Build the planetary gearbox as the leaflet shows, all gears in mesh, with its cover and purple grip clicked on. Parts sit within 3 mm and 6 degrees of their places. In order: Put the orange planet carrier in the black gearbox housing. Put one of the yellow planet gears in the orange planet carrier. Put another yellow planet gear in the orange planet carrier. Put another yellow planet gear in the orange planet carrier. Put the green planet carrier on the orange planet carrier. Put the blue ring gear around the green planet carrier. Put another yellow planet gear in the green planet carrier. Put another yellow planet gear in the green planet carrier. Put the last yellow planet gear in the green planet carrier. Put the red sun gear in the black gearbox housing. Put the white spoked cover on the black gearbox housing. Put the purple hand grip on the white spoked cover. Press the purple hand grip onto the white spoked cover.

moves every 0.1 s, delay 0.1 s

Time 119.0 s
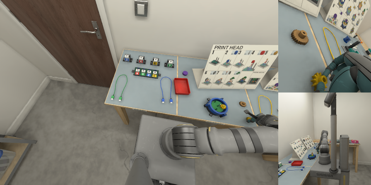C563 R676668290505600502591494542006t515525590i515550592m505537562e597569256

Rt500501499i501498498
Rt500503498i501496497m500500498
Rt500505497i501494496m500500497
Ri501495498
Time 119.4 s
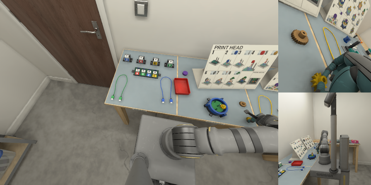C563 R676668290505600502591494542004t515526590i516549591m505537562e597569256

Rt501506498i501494498m500500497
hold
Ri501494497m500500497
hold
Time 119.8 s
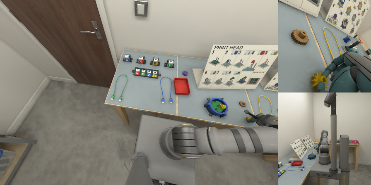C563 R676668290505600502591494542004t515526590i516548592m505537558e597569256

hold
R499490500m500500498
R497478501
R490463504e478473515
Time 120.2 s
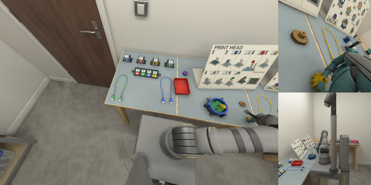C563 R676667290505600502591494542004t515526590i516548592m505537555e597569256

R482454509m500501498e468466519
R469454516500501500500e461463520
R459459522500502500500e455463522
R450469527500503500500e454467522
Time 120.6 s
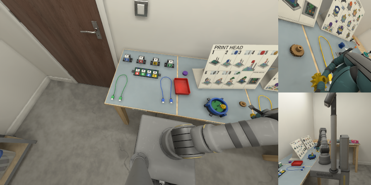C563 R670654293506600502591494541004t515526590i516548592m505538553e589559261

R446479530500503500500e453473522
R443487531500504500500e455478522
R443493532e455483524
R444497531499503500500e456487525
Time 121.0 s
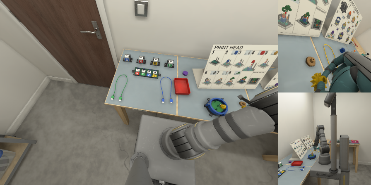C563 R653646302506600502592493538004t515526590i516548592m505538553e574549267

R446500530499503501500e456492527
R448502530e457495527
R451504529500503500500e457499527
R459507524e469501519
